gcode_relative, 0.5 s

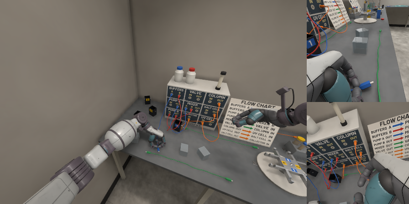R 514 -418 1136, 19 73 -66, 72 -56 -41, 6, tips 24 39 133, 26 77 135, 9 54 93. L 618 -72 798, -48 -2 -88, -9 100 2, 0, tips 26 -46 132, 28 -65 135, 8 -55 92. Base. Camera 151 -6 1537, 82 -6 -58, -7 -100 0

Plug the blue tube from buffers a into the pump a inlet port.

T1 G91 G1 X0.0 Y0.0 Z0.0 A0.0 B0.0 C0.0 S6.6
T2 G91 G1 X-0.6 Y0.4 Z10.1 A0.0 B0.0 C0.0 S0.3
T2 M100 (thumb) 2.2 -12.2 -7.6
T2 M100 (index) 2.2 10.6 -7.6
T2 M100 (middle) 0.5 0.0 -5.9
